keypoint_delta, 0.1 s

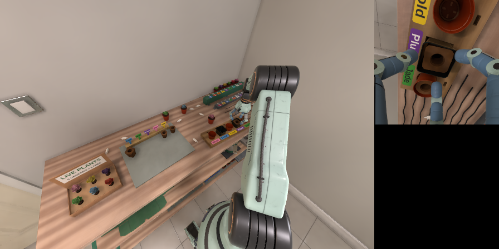R 351 594 620, 1 100 0, -29 1 96, 57, tips 0 -37 147, 32 18 147, -32 18 146. Base. Head -33 46. Camera 1534, 0 72 69, 100 0 0

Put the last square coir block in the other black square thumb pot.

R481479493502500496498500504t500500500i500500500m500500500 B500500500
